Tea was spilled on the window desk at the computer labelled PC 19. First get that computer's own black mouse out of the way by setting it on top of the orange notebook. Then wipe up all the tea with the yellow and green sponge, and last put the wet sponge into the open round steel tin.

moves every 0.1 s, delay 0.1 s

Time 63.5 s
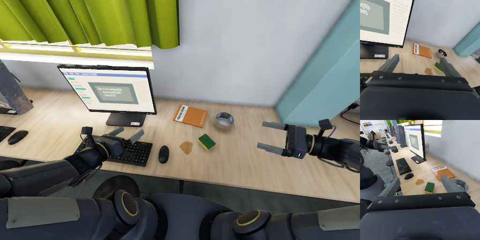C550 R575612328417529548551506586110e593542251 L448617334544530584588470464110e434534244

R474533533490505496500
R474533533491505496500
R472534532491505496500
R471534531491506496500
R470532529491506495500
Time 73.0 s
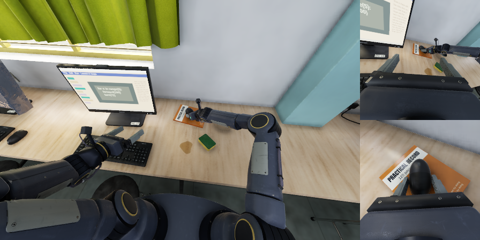C550 R518683417467568565590501544061e577601325 L448617334544530584588470464110e435534243

R500502499
hold
hold
hold
hold
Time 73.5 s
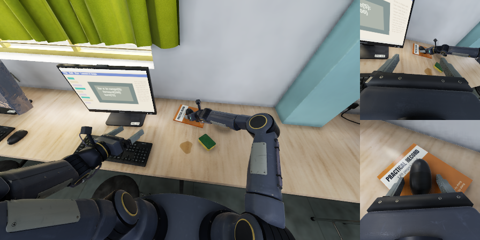C550 R518684418467568565590501544086e576602326 L448617334544530584588470464110e435534243

hold
hold
R503490494
R506479488
R510466481
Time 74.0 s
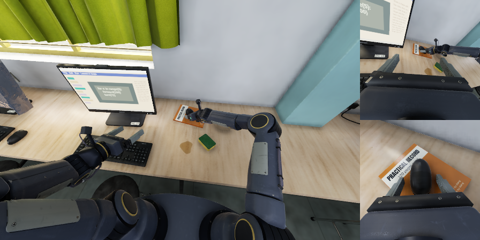C550 R519681416467568565590501544086e577601325 L448617334544530584588470464110e435534243

R512462474500500500503
R515465464501498500500e528466477
R518476456502497501505e538477473
R521488450502496501500e548493470
R520498449502495502503
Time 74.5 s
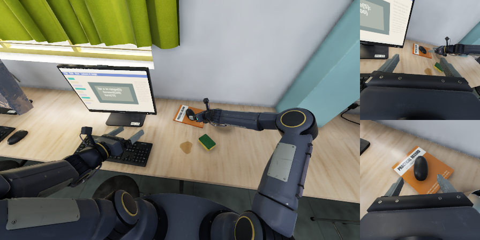C550 R527666399465567566589500546091e590585315 L448617334544530584588470464110e435534244

R521501448502495502500
R521500448503495502500
R519500448503495502500
R520501448503495502505
R520502449502495502500
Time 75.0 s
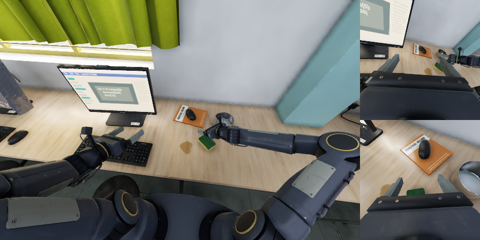C550 R538666372458562566584500554099e616590296 L448618334545530584588470464110e434534244

R519501454502495502500
R515501462502496501500
R510501473501497501500
R505500485
R502500494
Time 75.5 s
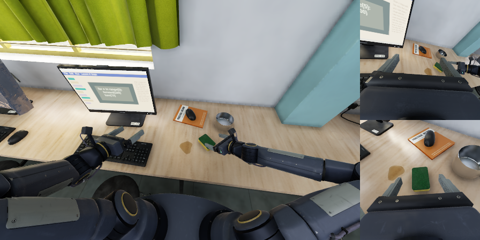C550 R546667353452559564580500560099e629594276 L448618334544530584588470464110e434534244

hold
hold
hold
hold
hold
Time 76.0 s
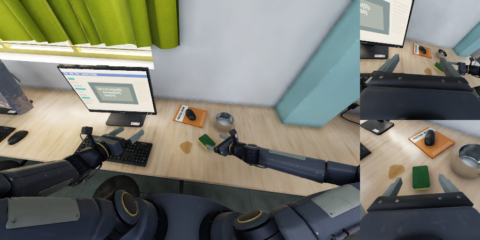C550 R546667352452559564580501560099e629594274 L448618334544530584588470464110e434534244

R499499499
R498499499501500500500
hold
hold
hold
